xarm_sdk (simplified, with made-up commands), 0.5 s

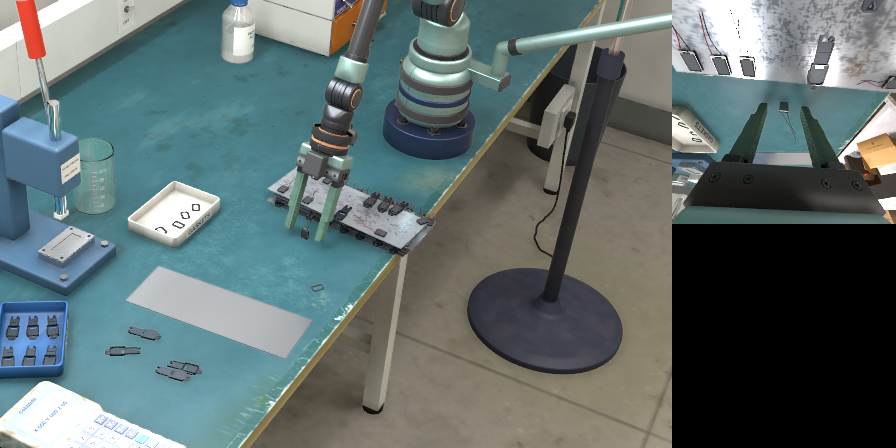R 428 22 830, 35 2 -94, -5 100 0, 48. Camera 1650 839 1898, -69 -43 -58, -58 81 9
arm.set_servo_cartesian([428.4, 22.3, 829.6, 180.0, 20.5, -177.1])
arm.set_gripper_position(514)

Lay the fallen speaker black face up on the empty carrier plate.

arm.set_servo_cartesian([435.7, 22.6, 827.9, 180.1, -7.9, -177.1])
